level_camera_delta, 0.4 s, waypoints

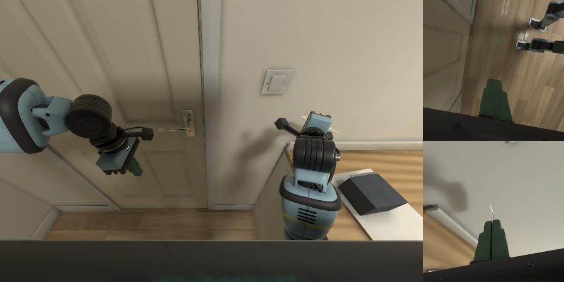R 320 308 379, 49 25 84, 11 -97 23, 0. L -225 394 250, 10 99 0, -1 0 -100, 0. Base. Head 0 46. Camera 569, 0 72 69, 100 0 0

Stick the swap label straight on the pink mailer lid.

R501499497500500500499 L501499497501499500501 B428482499
